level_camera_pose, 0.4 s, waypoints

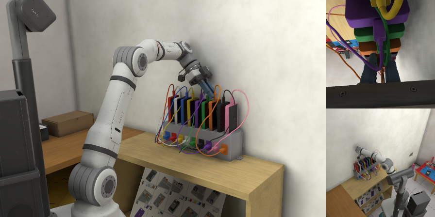R 191 283 1362, 52 77 -37, 62 -5 78, 12. Camera 532, -1 24 97, 100 4 0
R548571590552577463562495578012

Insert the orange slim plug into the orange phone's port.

R548573590552577463562495578000
